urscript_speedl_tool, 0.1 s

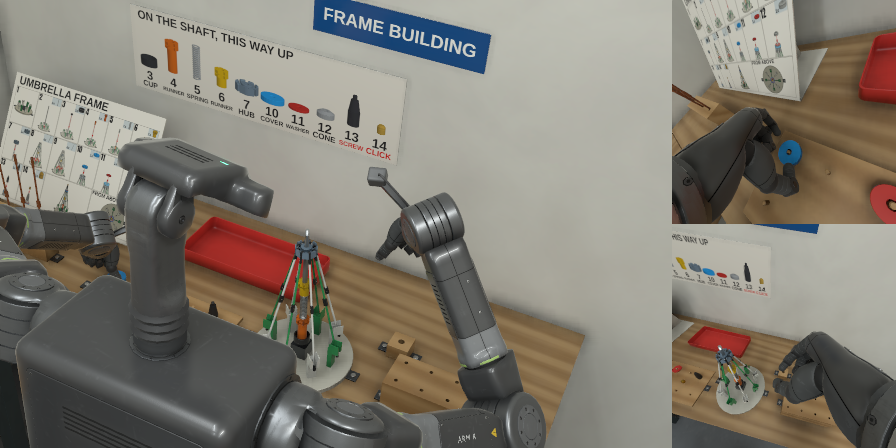R 136 866 1114, -43 87 26, 52 0 86, 5, tips 15 32 124, 16 61 125, 6 43 74, -10 41 66, -22 40 59. L -396 1217 1439, 14 99 6, 41 0 -91, 30, tips 16 -16 107, 16 -78 108, 6 -43 74, -10 -40 66, -22 -39 60. Base. Camera 1247, 4 59 80, 100 -6 0

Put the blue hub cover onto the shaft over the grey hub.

speedl(in_tool([0.000, 0.000, 0.000, 0.00, 0.00, 0.00]), a=5) # right
rq_move(242) # right
set_thumb([0.000, 0.000, 0.000]) # right
set_index([0.000, 0.000, 0.000]) # right
set_middle([0.000, 0.000, 0.000]) # right
set_ring([0.000, 0.000, 0.000]) # right
set_little([0.000, 0.000, 0.000]) # right
speedl(in_tool([-0.010, 0.003, 0.041, 0.00, 0.00, 0.00]), a=5) # left
rq_move(176) # left
set_thumb([0.000, 0.000, 0.000]) # left
set_index([0.000, 0.000, 0.000]) # left
set_middle([0.000, 0.000, 0.000]) # left
set_ring([0.000, 0.000, 0.000]) # left
set_little([0.000, 0.000, 0.000]) # left
set_base([0.000, 0.000, 0.00])
